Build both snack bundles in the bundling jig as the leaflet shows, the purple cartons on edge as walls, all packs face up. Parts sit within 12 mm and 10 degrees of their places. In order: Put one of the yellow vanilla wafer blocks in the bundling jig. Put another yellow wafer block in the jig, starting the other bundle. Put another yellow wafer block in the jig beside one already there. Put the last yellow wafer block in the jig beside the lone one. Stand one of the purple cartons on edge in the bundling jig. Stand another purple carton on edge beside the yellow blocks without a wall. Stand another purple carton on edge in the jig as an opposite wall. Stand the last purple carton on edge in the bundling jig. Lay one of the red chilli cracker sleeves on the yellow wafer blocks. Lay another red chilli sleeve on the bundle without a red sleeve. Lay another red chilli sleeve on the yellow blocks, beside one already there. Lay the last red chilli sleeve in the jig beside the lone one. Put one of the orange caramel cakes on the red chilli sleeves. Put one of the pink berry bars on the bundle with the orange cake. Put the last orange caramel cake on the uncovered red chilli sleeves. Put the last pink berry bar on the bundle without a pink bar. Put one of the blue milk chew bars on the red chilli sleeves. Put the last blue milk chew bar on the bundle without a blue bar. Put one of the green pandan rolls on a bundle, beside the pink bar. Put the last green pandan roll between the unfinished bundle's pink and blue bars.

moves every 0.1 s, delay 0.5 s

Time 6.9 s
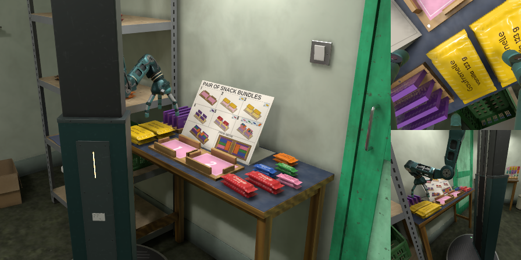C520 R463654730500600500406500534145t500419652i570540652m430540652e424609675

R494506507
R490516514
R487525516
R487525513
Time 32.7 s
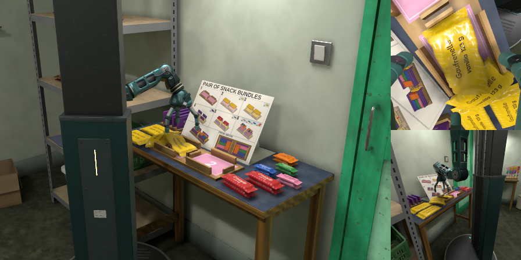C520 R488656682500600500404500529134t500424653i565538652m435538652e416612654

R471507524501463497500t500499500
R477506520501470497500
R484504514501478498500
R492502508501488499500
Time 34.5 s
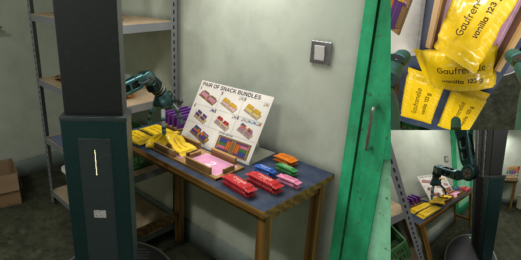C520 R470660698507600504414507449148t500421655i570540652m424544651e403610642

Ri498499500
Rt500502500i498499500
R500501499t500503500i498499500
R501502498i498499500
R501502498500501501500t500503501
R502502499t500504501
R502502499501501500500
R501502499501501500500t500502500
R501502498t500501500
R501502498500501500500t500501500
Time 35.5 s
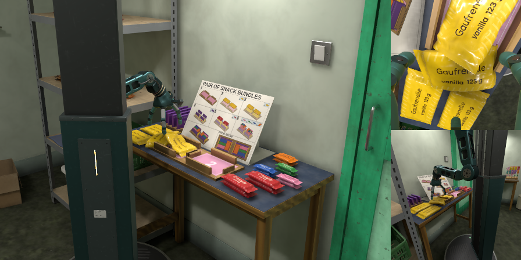C520 R470660697506600504414507449141t500426655i565538652m424544651e403610642

R501503499t500502500
R501503499501501500500
R502502499501501500500t500502500
R501502498500502500500t500502500
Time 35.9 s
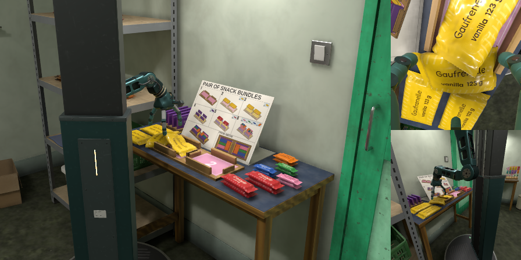C520 R470661697506600504413507451138t500430656i565537652m424544651e402610642

R501502498
R501502499501501500500t500502500
R502502499
R502502498500501500500t500502500
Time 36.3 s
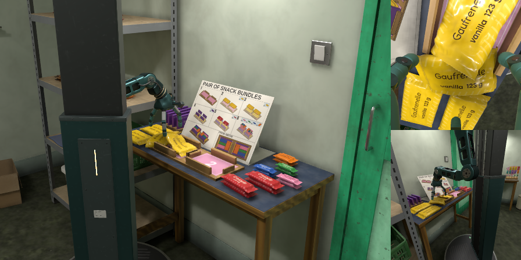C520 R471662696506600505413508452137t500432656i565537652m424544651e402610642

R502502498500501500500
R501502499t500502500
R501502499501501500500
R501502499t500502500
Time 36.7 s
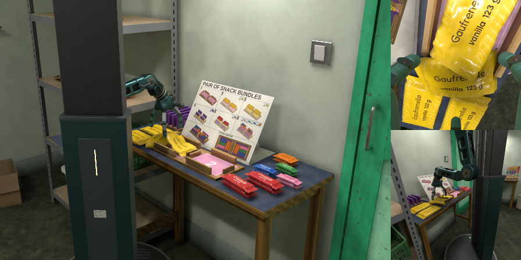C520 R472663696506600506412508453135t500434656i565537652m424544651e402610642

R501502498500501500500
R501502498500501501500
R501502498t500501500
R502503499501501500500
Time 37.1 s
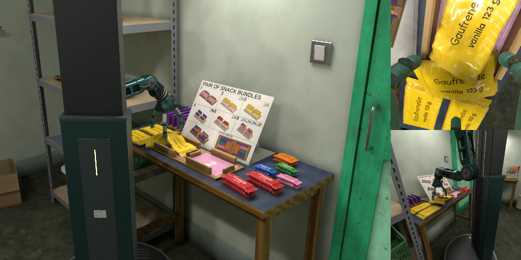C520 R472664695506600506411508454134t500436656i565537652m424544651e401610643

R501506499t500501500
R500510500500501499500
R499512500t500501500
R499512500500500499500
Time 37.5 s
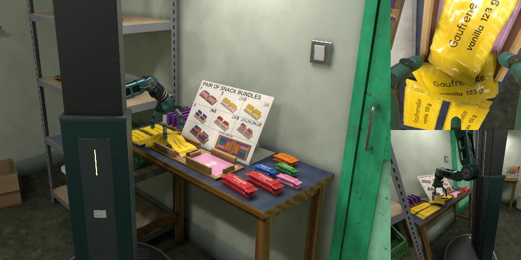C520 R473665694505600506411508456133t500437656i565537652m424544651e401610643

R500512500
R500512501500500499500t500501499
R500512501
R498515499499500500500
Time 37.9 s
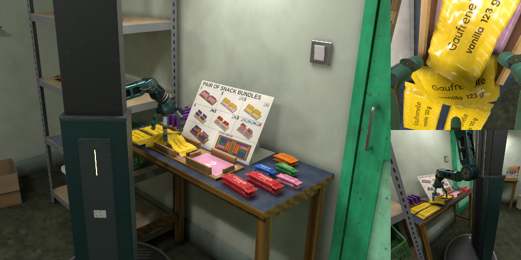C520 R473667694506600507410508457132t500438656i565537652m424544651e401610643

R498514499
hold
hold
Rt500500501
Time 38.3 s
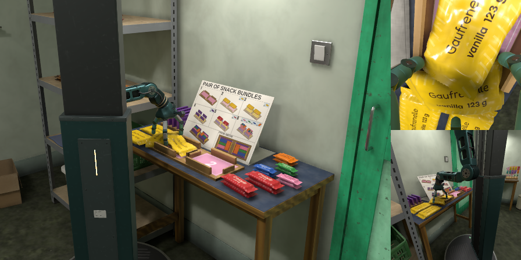C520 R473672694509599507410511457131t500440655i565537652m424544651e401610642

hold
hold
hold
hold
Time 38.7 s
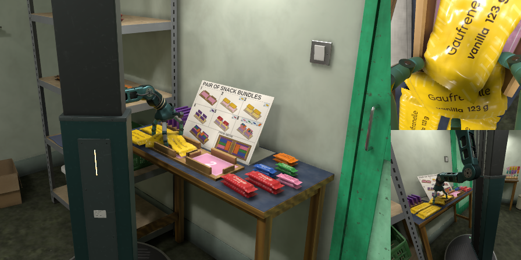C520 R473673694513599509411515457131t500440654i565537652m424544651e400610641

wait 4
R499507500
R499503500
R500500500t500501500
R500498500t500501500
hold
hold
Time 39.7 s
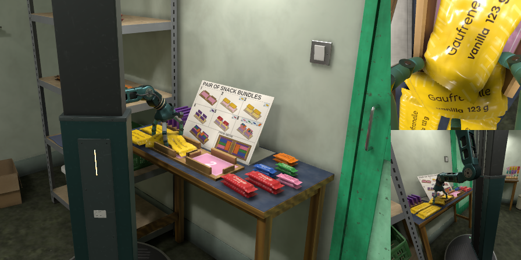C520 R473673694513599509411515457131t500440654i565537652m424544651e400610641

hold
hold
R500500500
hold
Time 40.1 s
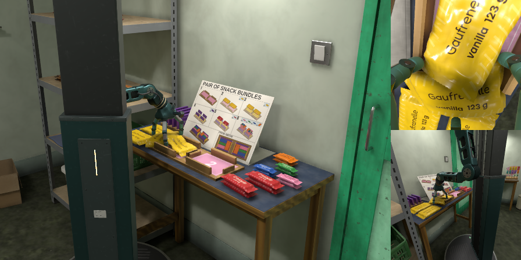C520 R473672694509599507410511457132t500440654i565537652m424544651e401610642

hold
hold
hold
hold
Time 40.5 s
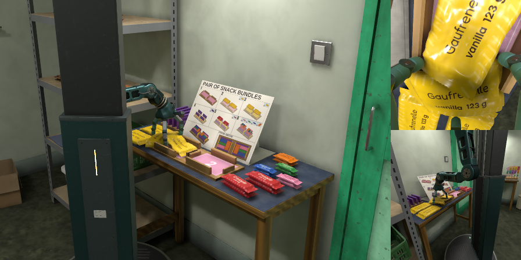C520 R473672694508599507410510457132t500440654i565537652m424544651e401610642

hold
hold
hold
hold
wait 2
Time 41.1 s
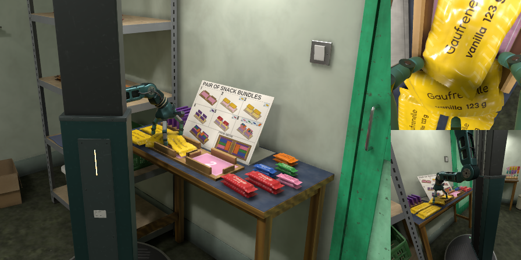C520 R473672694508599506410510457132t500440654i565537652m424544651e401610642

Rt500503500
Rt500506500
hold
hold
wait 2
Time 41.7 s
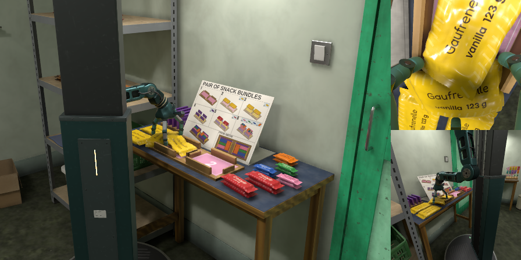C520 R473672694508599506410510457131t500440654i565537652m424544651e401610642

hold
hold
hold
hold
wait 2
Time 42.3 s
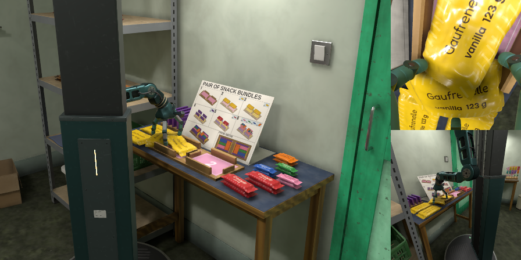C520 R473672694508599506410510457128t500446654i565537652m424544651e401610642

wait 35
R499501500
R498503499
R498505499
R499507499
R500507500
R500506500
hold
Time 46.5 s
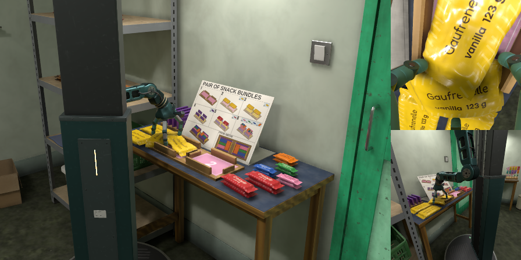C520 R473672694508599506410510457128t500446654i565537652m424544651e401610642

hold
hold
hold
hold
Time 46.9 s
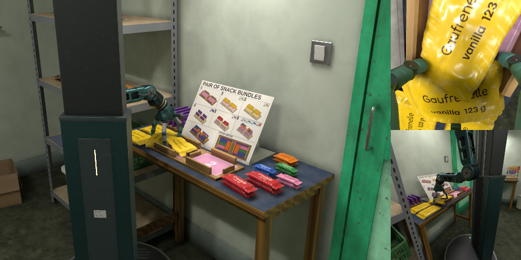C520 R472675694508599506410510457128t500446654i565537652m424544651e401610642

hold
hold
hold
hold
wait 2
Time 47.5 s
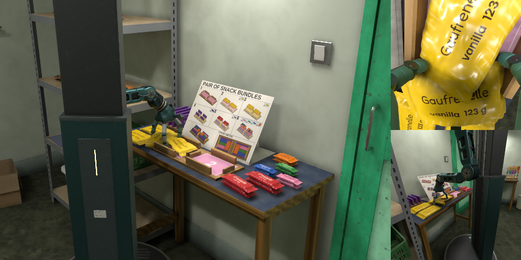C520 R472675694508599506410510457128t500446654i565537652m424544651e401610642

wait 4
R500501500500500503500t500486499i498499500m504498501
R500502500500499506500t500492499i493496500m509495501
R500502501500499508500t500498499i489494500m512493501
R501503503500499508500i489494500m511494500
R500502503500499506500i489494500m511494500
R499501503i495497500m511494500
R497500504500499500500t500500499i495497500m511494500
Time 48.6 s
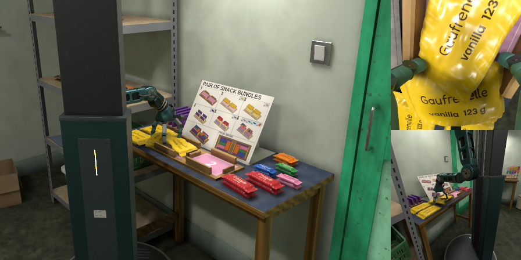C520 R472676693504600506410506456125t500442653i563536652m428541652e401610643

R497500504500498500500t500493500i497498501m502499501
R497500503500498500500t500497500i491495500m506497501
R497500503501498500500t500504501i485491500m511494501
R497499504t500509500i481489499m517490500
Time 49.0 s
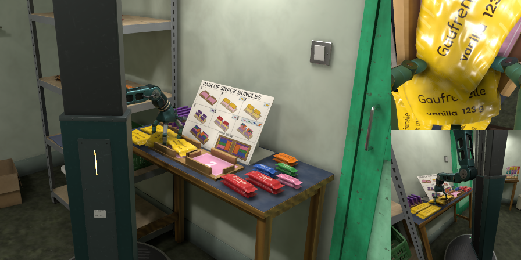C520 R471676694497600506410500455108t500444653i553531652m440535652e403611645

R497499503500499499500t500511499i483490498m515491499
R497499503500499499500t500510499i486492498m512493499
R497500503500498500500i491495499m506497499
R497500503t500506500i495497500m502499500
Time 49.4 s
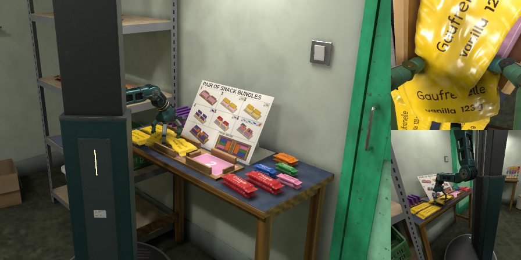C520 R470676695497600506412500453099t500441653i548527652m448530653e403611645

R497499502500499500500t500502500i500500501m497502500
R496499502500498499500t500502500m498501500
R496499503i499499500
R496500503
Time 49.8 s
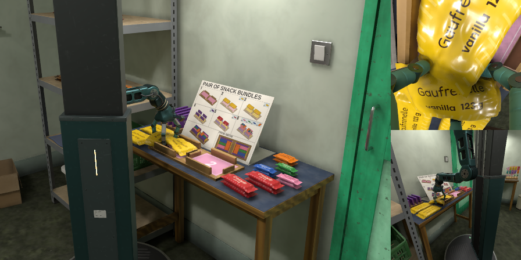C520 R469676696498600506412501452073t500450652i535520652m461522652e403611644

R496500502500499500500
hold
hold
R499500501
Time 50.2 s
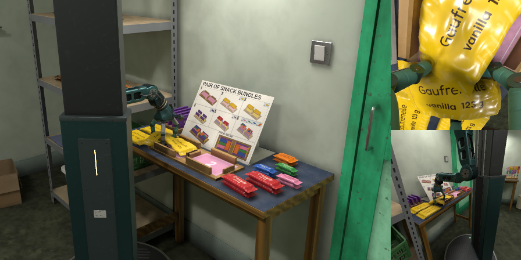C520 R468675697499600506414502450076t500451652i537521653m459524653e403611643

hold
hold
hold
hold
hold
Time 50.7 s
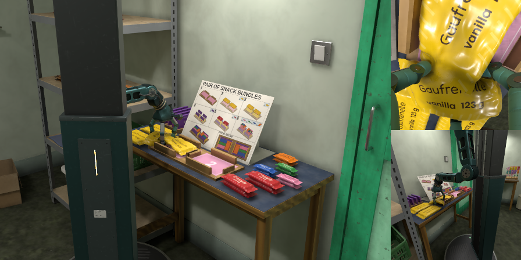C520 R467675697499600506414502449076t500451653i537521653m459524652e402610643

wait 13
R498498501499500500500
R497495502498500499500
R497494503498500498500
R497494503497500498500
R497494503497500499500
R497494504497500499500
R495496505
R493497507
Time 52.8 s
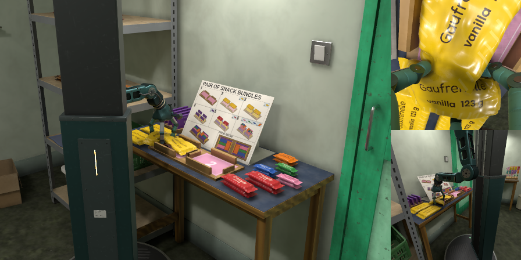C520 R467675698499600505414502449076t500451653i537521653m459524652e403610642

R491498508500500501500
R491499509
R491499510
R491499510501500501500
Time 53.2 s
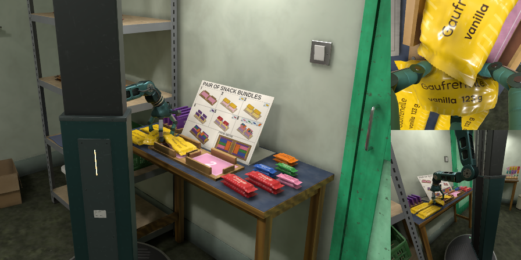C520 R465672699502600500414502449076t500452653i537521653m459524652e405611641

R491500511501500502500
R491500510
R492500509
R492500509
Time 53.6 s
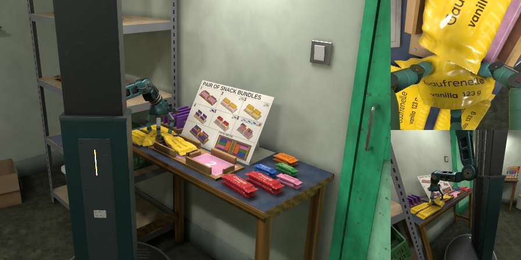C520 R462671702502600499414501449077t500452652i538522653m459524652e406611641

hold
hold
hold
R499500500t500496500i509505500m497502500
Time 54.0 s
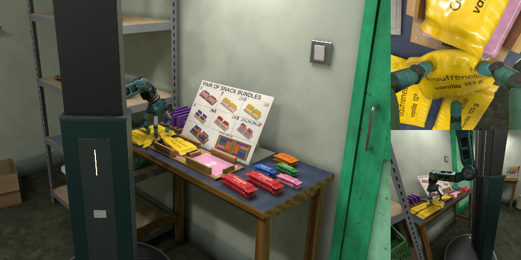C520 R459671705500600500414500449075t500452652i538522653m459524652e408611641

Rt500491500i515509499m492505500
R500500500i513508500
Ri507504500
hold
